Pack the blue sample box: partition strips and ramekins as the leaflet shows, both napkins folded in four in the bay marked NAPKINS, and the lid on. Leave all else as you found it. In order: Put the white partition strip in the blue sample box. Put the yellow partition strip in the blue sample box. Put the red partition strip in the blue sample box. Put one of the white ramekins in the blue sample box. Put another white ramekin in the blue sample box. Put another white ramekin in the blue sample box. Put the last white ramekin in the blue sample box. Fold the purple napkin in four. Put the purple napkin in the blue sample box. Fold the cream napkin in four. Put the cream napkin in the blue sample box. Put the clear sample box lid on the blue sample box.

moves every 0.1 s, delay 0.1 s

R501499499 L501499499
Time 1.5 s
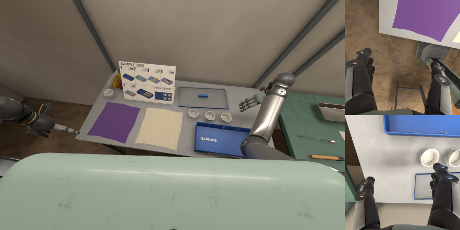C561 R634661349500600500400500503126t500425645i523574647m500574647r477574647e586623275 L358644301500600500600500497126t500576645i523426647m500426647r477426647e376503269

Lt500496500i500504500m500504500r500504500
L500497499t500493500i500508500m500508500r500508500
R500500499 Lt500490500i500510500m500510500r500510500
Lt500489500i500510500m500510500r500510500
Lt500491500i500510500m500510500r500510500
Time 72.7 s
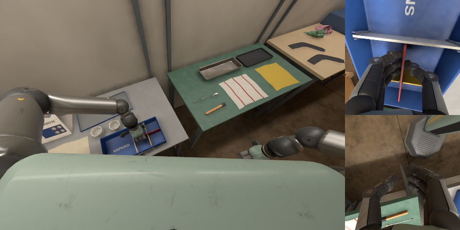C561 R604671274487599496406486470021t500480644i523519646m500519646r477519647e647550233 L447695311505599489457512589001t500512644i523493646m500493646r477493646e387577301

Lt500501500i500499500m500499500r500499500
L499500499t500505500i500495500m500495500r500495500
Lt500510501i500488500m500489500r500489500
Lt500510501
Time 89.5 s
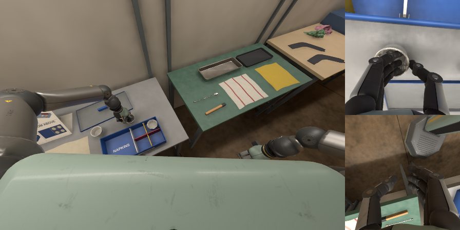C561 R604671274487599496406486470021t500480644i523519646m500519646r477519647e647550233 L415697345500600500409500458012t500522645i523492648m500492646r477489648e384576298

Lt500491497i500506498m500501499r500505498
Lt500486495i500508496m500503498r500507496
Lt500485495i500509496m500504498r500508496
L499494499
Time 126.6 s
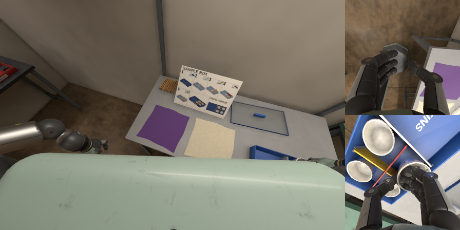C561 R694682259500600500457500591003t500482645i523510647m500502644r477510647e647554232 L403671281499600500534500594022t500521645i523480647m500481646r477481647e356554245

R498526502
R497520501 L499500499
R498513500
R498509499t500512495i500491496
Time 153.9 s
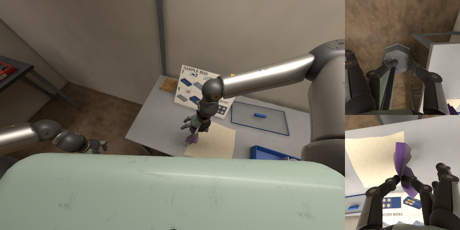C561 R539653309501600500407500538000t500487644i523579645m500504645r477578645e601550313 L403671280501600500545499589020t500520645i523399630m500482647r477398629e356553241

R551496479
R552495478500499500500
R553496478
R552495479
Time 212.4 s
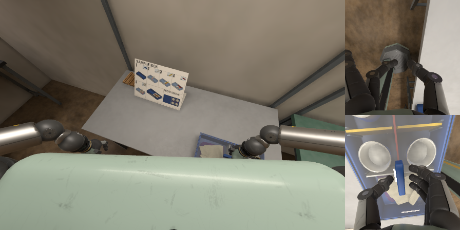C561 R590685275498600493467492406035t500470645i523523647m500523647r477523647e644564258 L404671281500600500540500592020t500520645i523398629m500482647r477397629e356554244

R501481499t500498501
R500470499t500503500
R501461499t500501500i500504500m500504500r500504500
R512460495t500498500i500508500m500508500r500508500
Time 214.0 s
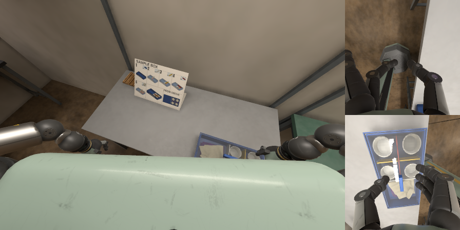C561 R612659267498600492467492406059t500460645i523538647m500537647r477538647e646549219 L404671281500600500540500592020t500520645i523398629m500482647r477397629e356554244

hold
hold
hold
hold
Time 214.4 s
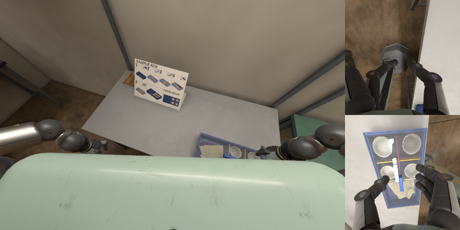C561 R612659267498600492467492406059t500460645i523538647m500537647r477538647e646549219 L404671281500600500540500592020t500520645i523398629m500482647r477397629e356554244

done
